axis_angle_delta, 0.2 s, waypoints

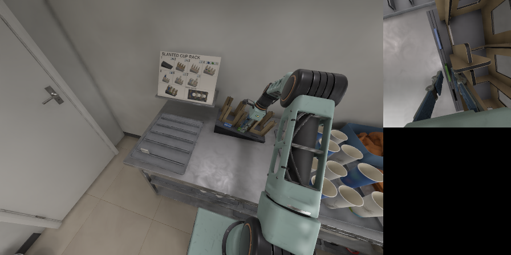R 638 3 962, 0 21 -98, 100 0 0, 27. Base. Head 17 47. Camera -3 158 1569, 65 20 -73, 29 -96 0

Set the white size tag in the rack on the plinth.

position: -4.8 0.1 3.2; rotation: -0.97 0.23 -0.03 0.8
base: -0.1 0.0 0.0
